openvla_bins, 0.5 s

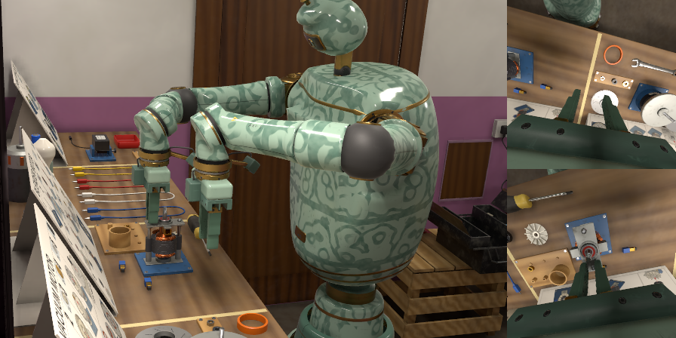R -222 103 1527, -8 95 29, 34 30 -89, 13. L -84 127 1304, -7 96 29, 34 29 -89, 41. Base. Camera 682, 7 -95 -30

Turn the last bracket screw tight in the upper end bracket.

127 132 115 128 128 128 29 128 128 128 128 128 128 94 128 128 128
